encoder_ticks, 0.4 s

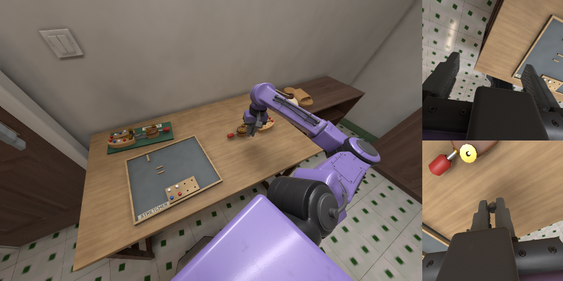R joints 131 107 58 114 -51 -127 93, 363 -500 100, 0 1 -100, -61 -79 -1, 12. L joints 142 9 18 57 16 -107 43, 600 240 317, 0 0 -100, 0 -100 0, 94. Torso joints 640. Base. Head -39 49. Camera 111 -49 593, 51 -41 -75, -63 -78 0
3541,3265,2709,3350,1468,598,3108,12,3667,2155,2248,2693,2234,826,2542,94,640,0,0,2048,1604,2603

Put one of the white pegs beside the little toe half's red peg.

3572,3210,2691,3033,1406,649,3155,0,3667,2155,2248,2693,2234,826,2542,94,640,0,0,2048,1605,2603
